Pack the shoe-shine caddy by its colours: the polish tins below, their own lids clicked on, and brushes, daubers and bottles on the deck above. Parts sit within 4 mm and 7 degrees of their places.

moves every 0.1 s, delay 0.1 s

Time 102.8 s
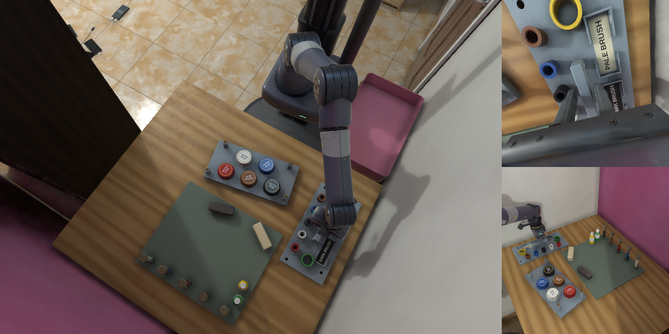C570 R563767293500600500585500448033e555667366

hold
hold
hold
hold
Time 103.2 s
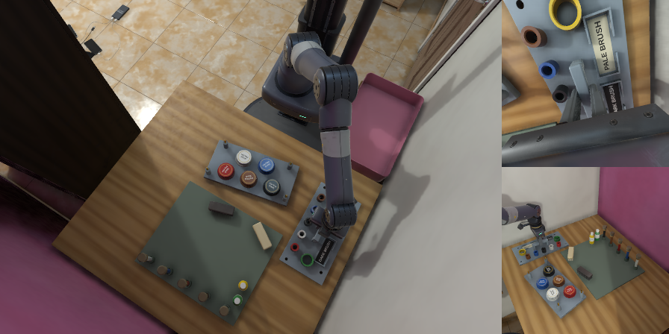C570 R563767293500600500586500449018e555667366

hold
R499498502
R497488503
R495475504500498500500
R490461509499493500500
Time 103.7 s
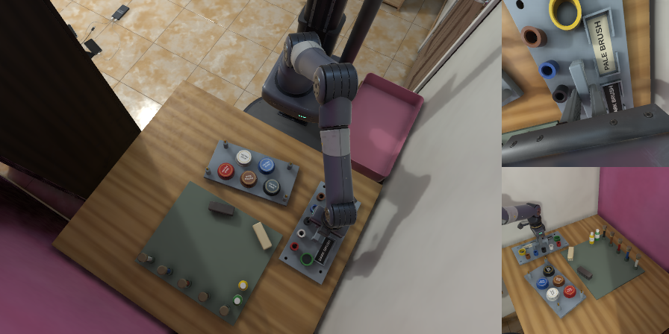C570 R562763293500600500586500450018e554665367

R484453514500488500500
R479453517500484500500
R478460519500483500500
R479471519500482500500
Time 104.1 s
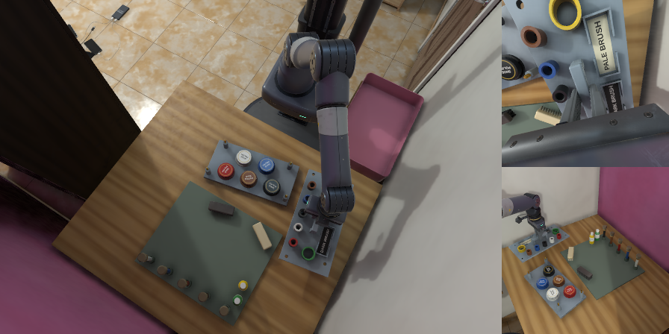C570 R554744300500600500595500470018e550653378

R479480518500482500500
R480489517500482500500
R481493516500482500500
R482496516500481500500
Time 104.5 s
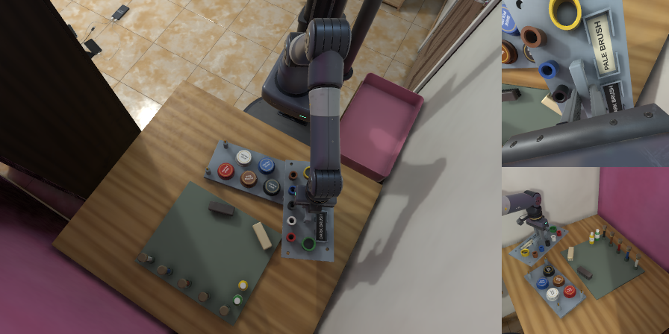C570 R546739307500600500600500495018e547648384

R481497516500481500500
R482498516500482500500
R483497515500482500500
R483497515500482500500
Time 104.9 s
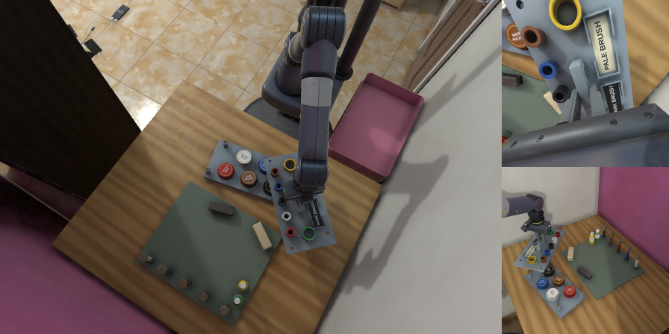C570 R538739314500600500596500528018e543644390

R482498516500482500500
R482499516500482501500
R482498516500481501500
R482498516500481500500
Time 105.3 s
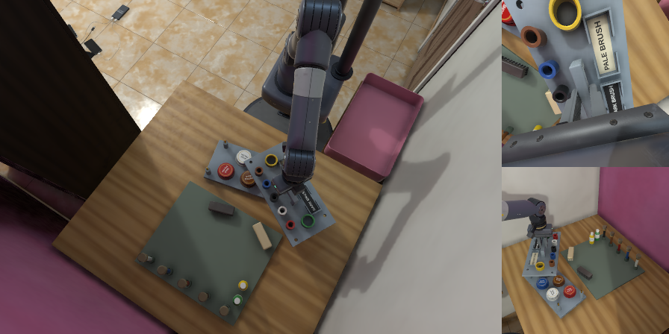C570 R530739321500600500584500554018e540642394

R482498516500482500500
R481499516500482500500
R481500517500482500500
R480501518500482500500
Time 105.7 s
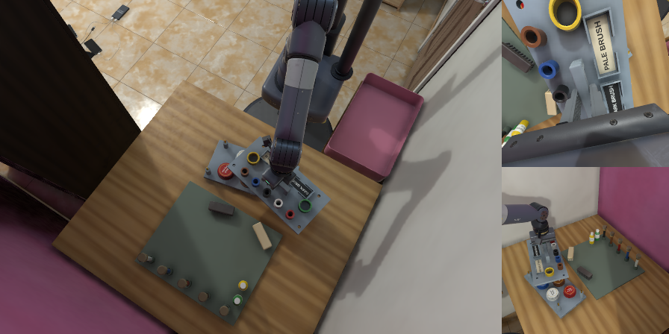C570 R522739328500600500566500576018e538639399

R479502518500482500500
R478504519500482500500
R478507519500483501500
R482510516500487501500
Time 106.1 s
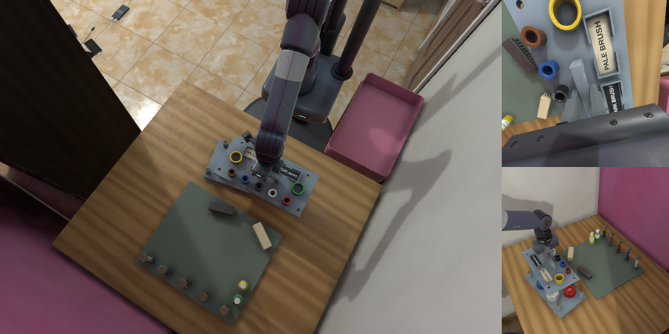C570 R512742335500600500542500591018e535638403

R487510512500491500500
R493506507
R498501503500499500500
hold
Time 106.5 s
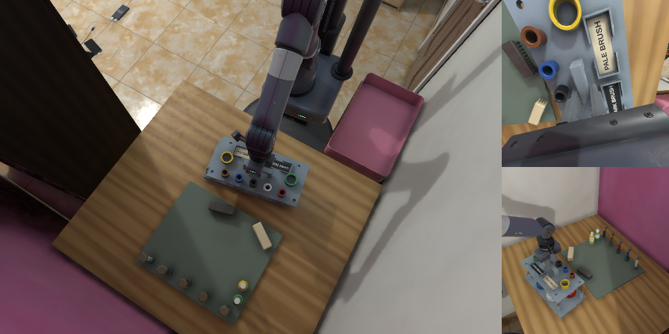C570 R509746339500600500535500594018e533638403

hold
hold
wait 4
R493499507
R487501514
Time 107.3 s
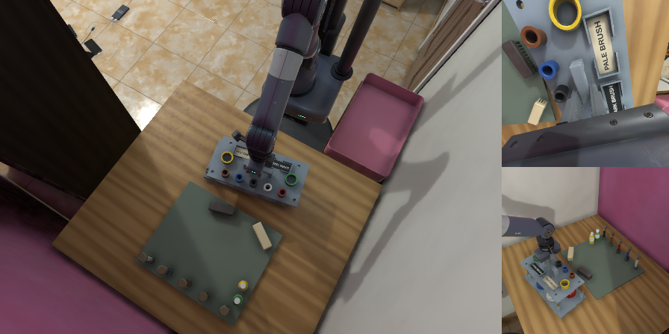C570 R508746340500600500534500594018e533638403

R486504515
R490507511
R494507506
R498506503
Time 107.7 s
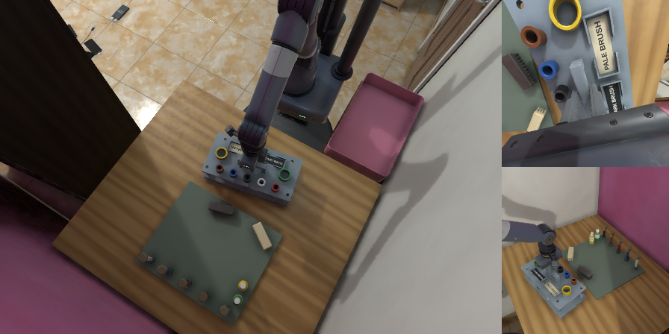C570 R503749344500600500534500594018e531638404

R500506501
R500506501
R500506501
R500504501
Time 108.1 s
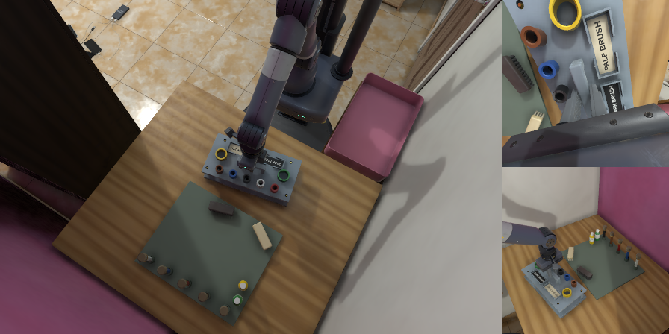C570 R503752344500600500534500594018e530639402

R500502501
hold
hold
R500498501500500500500
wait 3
R500499501500500500530
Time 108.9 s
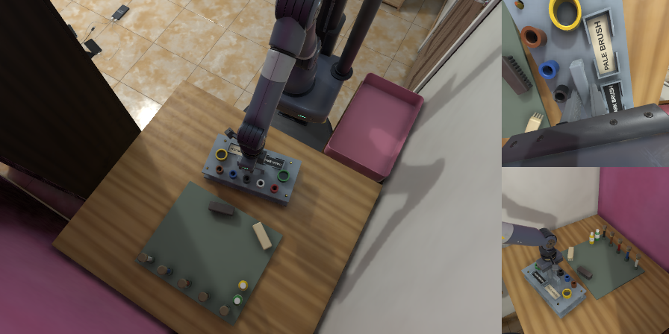C570 R503753344501600500534500594018e530639402

hold
hold
R500500500
hold
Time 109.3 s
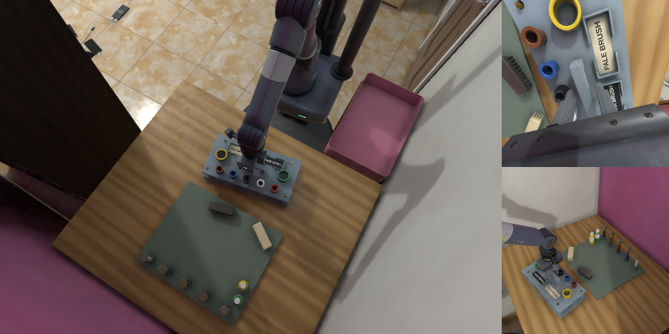C570 R503753344501600500534500594046e530639402

hold
R499496500
R498486498
R494477492
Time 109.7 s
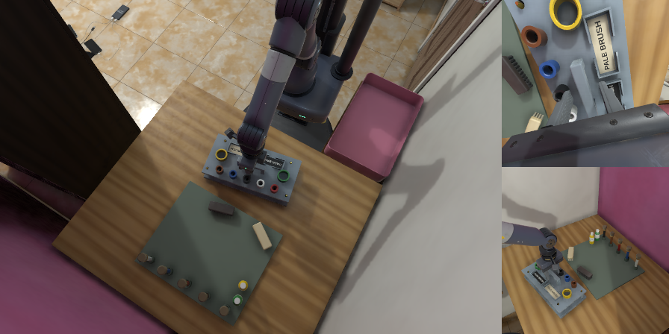C570 R503752344501600500534499594048e530639403

R486473480500498500500
R479478468500497500500
R474491461500497500500
R473507459500497500500
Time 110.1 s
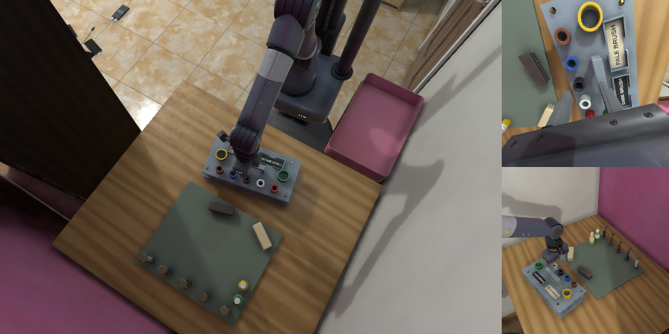C570 R496742333500600500531500595048e526643397

R474520461499497500500
R476529464499497501500
R480535470499497501500
R484535476
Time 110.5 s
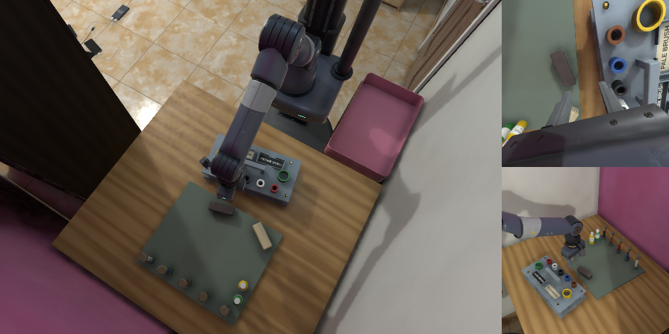C570 R485751316500600501527499596048e518656381

R488530483
R493520491
R498508497500499500500
R500501500
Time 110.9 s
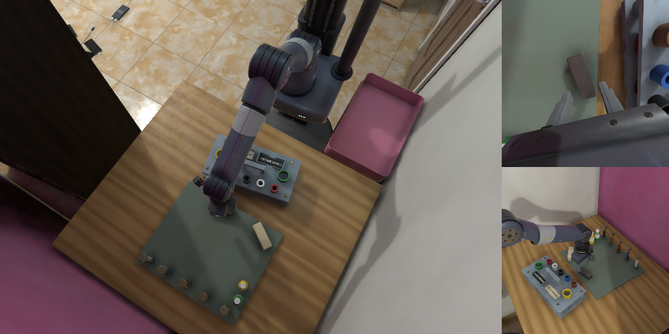C570 R481762310500600500526500597048e514664375

hold
hold
R500510502
R500521502
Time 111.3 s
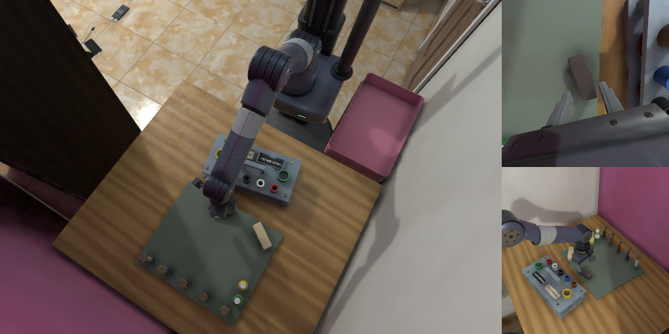C570 R480763309500600500525500597048e514664375

R500522501
R500517501
R500509501
R500502501
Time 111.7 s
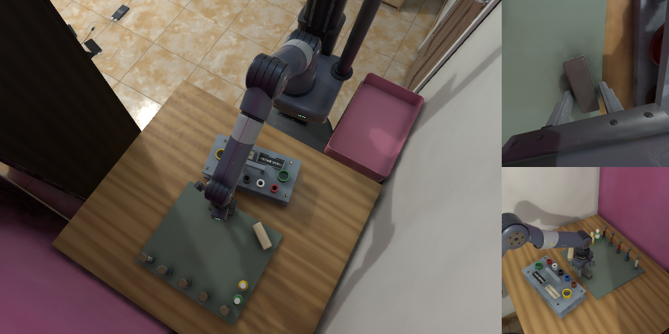C570 R480772310500600501525499597048e513669372

hold
hold
R500499501499500500460
R500499501499500500460
R500499501500500500460
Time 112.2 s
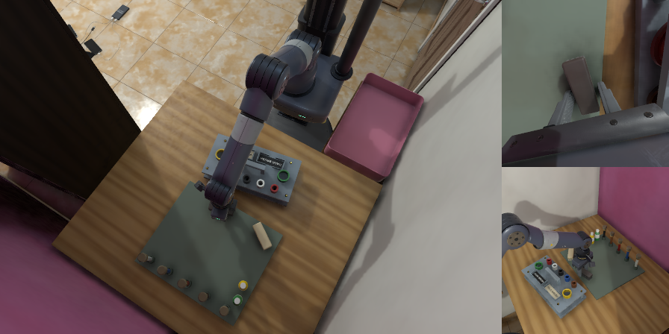C570 R480773310500600500525500597039e513668372

R500499501500500500466
hold
hold
R500493501
R502482502
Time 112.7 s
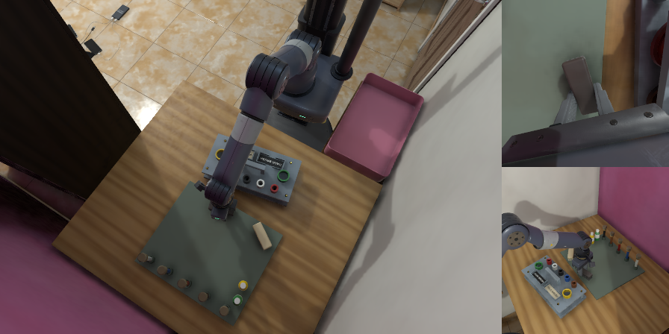C570 R480772310500600500525500597031e513668373

R507471507
R515462515500501500500
R521457521
R524457523501501500500
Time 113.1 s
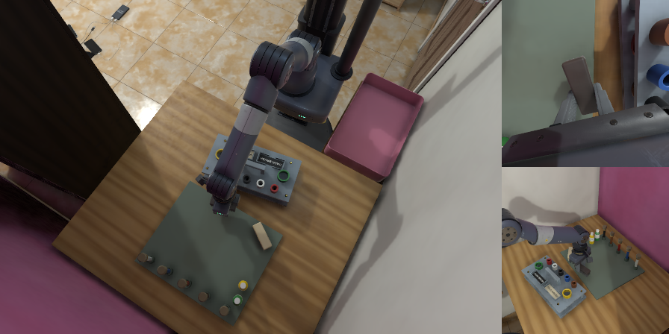C570 R484761313500600499526501597031e516660378

R526459526501502500500
R528463528500502500500
R532469531500502499500
R536476534500503499500
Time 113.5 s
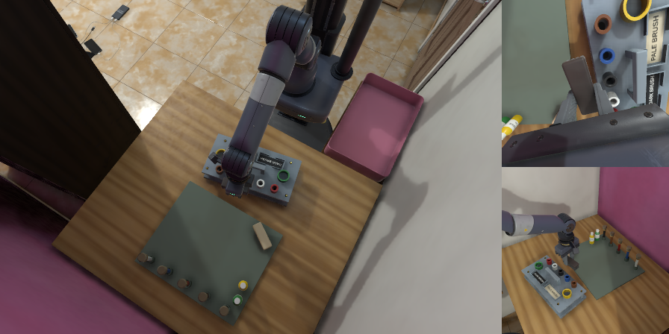C570 R497742325500600499529501596031e528643396

R537486537501503500500
R538496537501503500500
R536508535
R532521531500502499500
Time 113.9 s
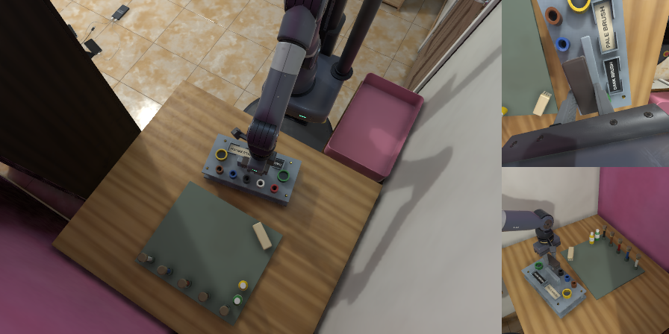C570 R511737339499600500533500595031e536636407

R524527524
R514526515
R506518507
R502507502
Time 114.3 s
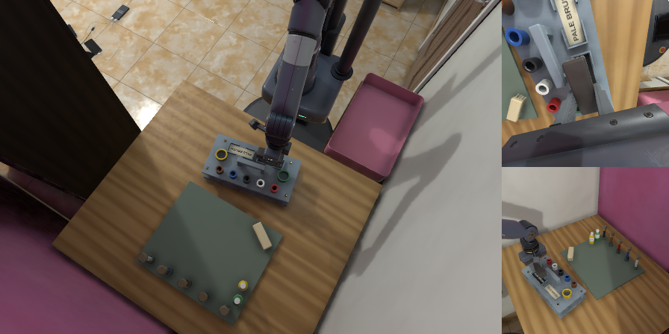C570 R522748349500600500534500594031e539635411

hold
hold
R500508501
R501515502501500500500
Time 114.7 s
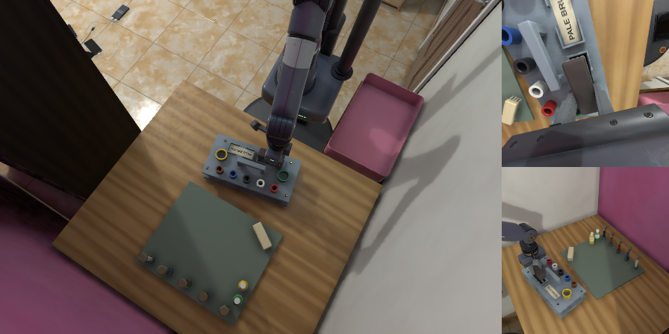C570 R523750349500600500534500594031e539635410

R501515502
R500510501
R500507501
R500506501
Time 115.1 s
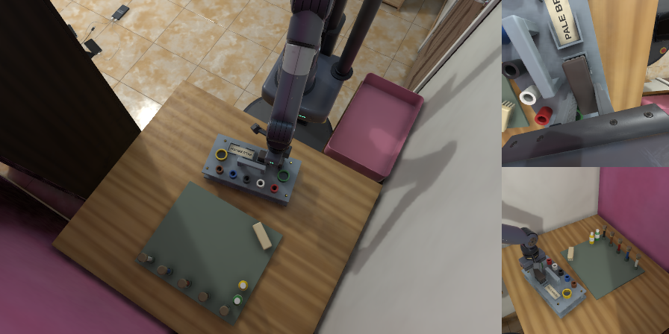C570 R523756350500600501534499594031e538637405

hold
hold
hold
R499500501500500500517
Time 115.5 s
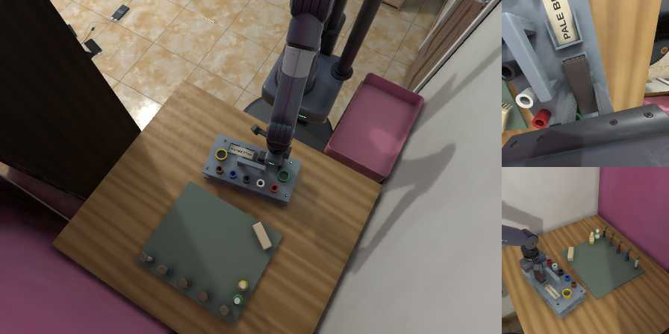C570 R523757350500600501534499594031e538637404

hold
hold
hold
R500499500
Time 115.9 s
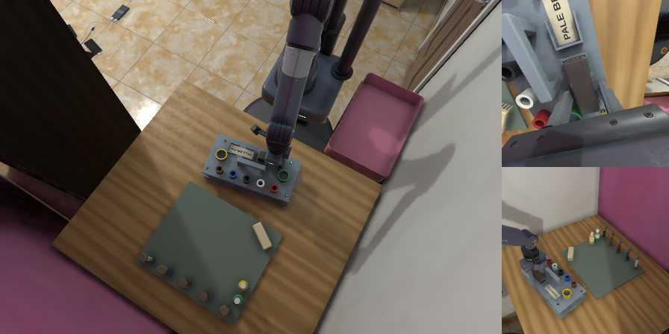C570 R523758350500600501534499594048e537637404

hold
R500494501
R500484501
R499473497500501500500
R498465491500503499500
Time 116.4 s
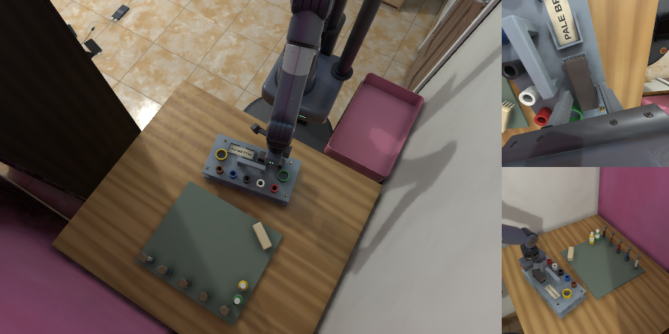C570 R523754350500600501534499594048e538636407

R496467479499506498500
R493478465498511498500
R491490457498515497500
R491499456498517497500
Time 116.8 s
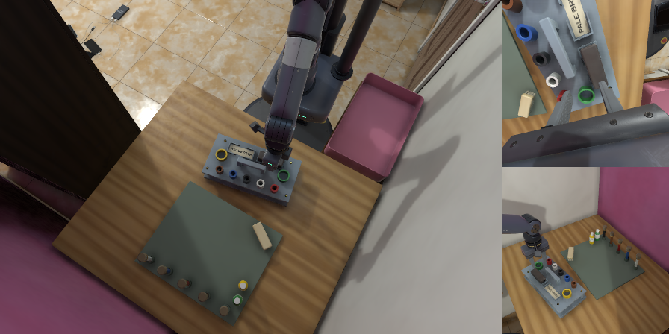C570 R521741341502600499543500590048e538636408

R492504458497517497500
R493506460497517497500
R493509461497517497500
R492511462497517497500
